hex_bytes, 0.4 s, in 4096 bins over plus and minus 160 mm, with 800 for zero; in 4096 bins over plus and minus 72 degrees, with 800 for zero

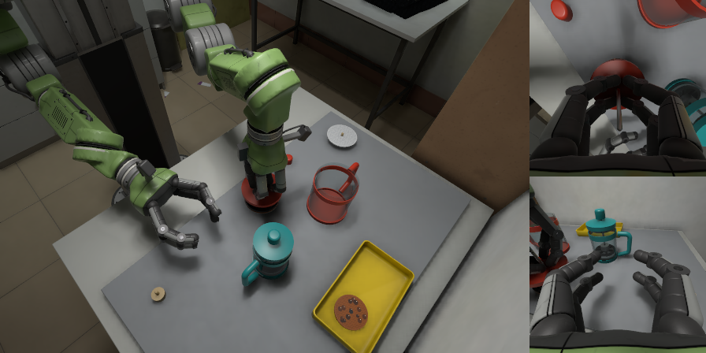R -96 513 255, 82 24 -52, -54 0 -84, 45, tips 18 -31 147, 18 31 146, -18 31 146, -18 -32 146. L 14 525 360, 0 100 -1, 37 -1 -93, 2, tips 18 14 143, 18 -4 143, -18 -6 143, -18 12 143. Base. Camera 600, 3 81 59, 100 -4 0

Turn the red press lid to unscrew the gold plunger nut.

7FE803806800800800A368008008008008008008008008008008008008048068007FF805273FFF7FF6A473B8009AB6AC8009AA6AE8006506C4800800800
